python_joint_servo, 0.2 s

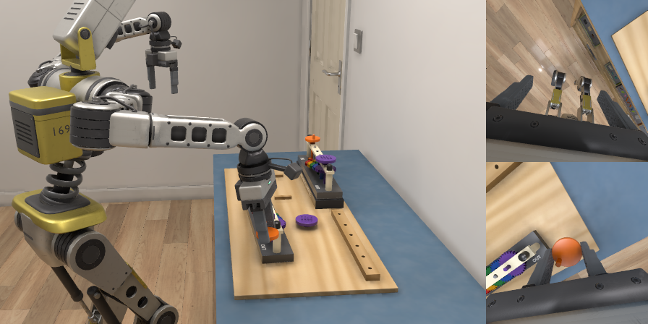R joints 79 140 -89 112 -90 73 34, 103 -612 125, 9 -15 -98, -87 -50 0, 45. L joints 114 35 -86 104 -67 102 -108, 387 116 291, 0 0 -100, 0 -100 0, 110. Torso joints 377. Base. Camera -598 -1260 610, 66 67 -33, 71 -70 -1
right.servo_j([1.382, 2.435, -1.549, 1.961, -1.575, 1.272, 0.594])
right.gripper.move(0.045)
left.servo_j([1.983, 0.612, -1.506, 1.819, -1.163, 1.772, -1.881])
left.gripper.move(0.110)
torso.move(0.377)
base.move(0.000, 0.000, 0.000)

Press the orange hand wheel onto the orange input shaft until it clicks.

right.servo_j([1.372, 2.432, -1.499, 1.996, -1.538, 1.297, 0.466])
right.gripper.move(0.035)
